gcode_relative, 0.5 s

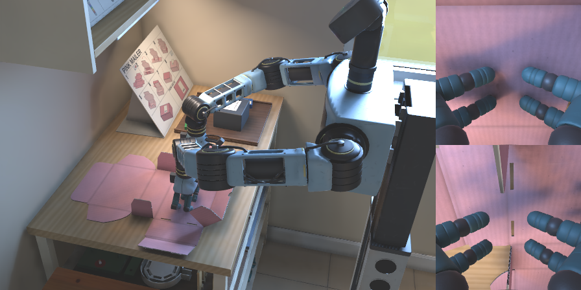R 506 -115 41, 0 0 -100, 1 100 0, 36, tips 19 -26 110, 19 26 110, -19 26 110, -19 -26 110. L 494 37 -4, 0 0 -100, 0 100 0, 25, tips 19 20 109, 19 -21 109, -19 -21 109, -19 20 109. Base. Camera 114 1157 1062, 20 -79 -58, -97 -25 1

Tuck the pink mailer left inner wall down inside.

T1 G91 G1 X69.1 Y-2.3 Z-1.5 A0.0 B0.0 C0.0 S35.7
T2 G91 G1 X0.0 Y0.0 Z0.0 A0.0 B0.0 C0.0 S31.0
T2 M100 (index) 0.0 1.1 -0.1
T2 M100 (middle) 0.0 2.3 -0.1
